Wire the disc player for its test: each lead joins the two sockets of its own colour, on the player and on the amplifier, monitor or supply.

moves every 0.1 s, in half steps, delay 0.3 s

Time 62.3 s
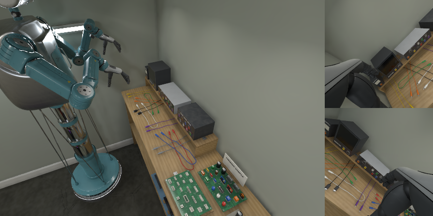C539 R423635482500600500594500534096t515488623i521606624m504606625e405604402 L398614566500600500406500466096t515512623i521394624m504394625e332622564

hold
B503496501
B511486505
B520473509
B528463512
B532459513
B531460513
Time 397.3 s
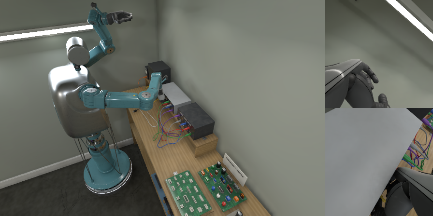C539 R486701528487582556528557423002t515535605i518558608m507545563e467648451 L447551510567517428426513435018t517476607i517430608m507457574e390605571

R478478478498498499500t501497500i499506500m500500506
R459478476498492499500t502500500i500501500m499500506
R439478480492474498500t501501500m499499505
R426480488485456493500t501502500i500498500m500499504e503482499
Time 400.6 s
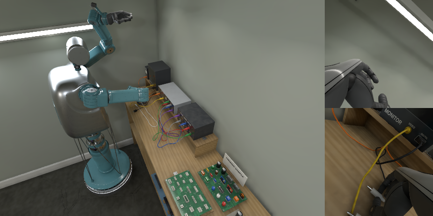C539 R443733554492600505587505549002t518535606i519560607m506543575e458656479 L447551510567517428426513435018t517476607i517430608m507457574e390605571

Rt502519488i503484489m500500497
Rt502517490i503485491m500500497
Rt502517491i504483490m500500497
Rm500500497
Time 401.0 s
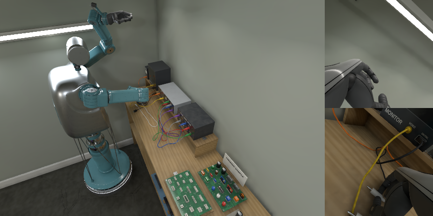C539 R443733554492600505587505549000t518536605i519557606m506543572e458656479 L447551510567517428426513435018t517476607i517430608m507457574e390605571

Rm500500497
Rm500500497
hold
R501500498m500500497
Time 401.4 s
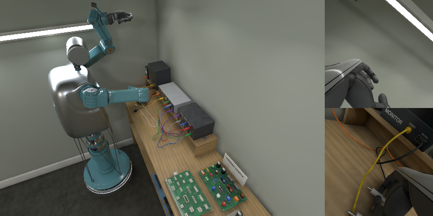C539 R443733554492600505587505549000t518537604i519557607m506543569e458656479 L447551510567517428426513435018t517476607i517430608m507457574e390605571

R498486493e507484498
R496464486
R497434476500506500500i504483488m500501498
R505412466499516502500
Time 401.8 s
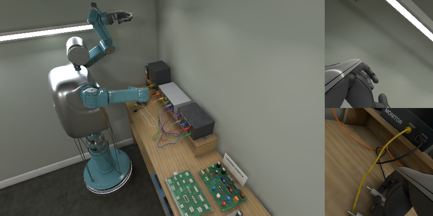C539 R443733553491600505587505549000t518537605i519557607m506543566e458656479 L447551510567517428426513435018t517476607i517430608m507457574e390605571

R519392449499536502500e523440468
R532380433499554502500e523432463
R551378416499572502500e522436452
R568386402497584501500e521440442
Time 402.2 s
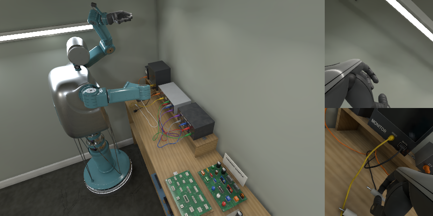C539 R443719548491599506591506542000t518537605i519557607m506544563e461649476 L447551510567517428426513435018t517476607i517430608m507457574e390605571

R580406396497590501500e513426441
R587432396497594501500e507412441
R586462404499596502500e502432450
R580488417499594502500e500458462
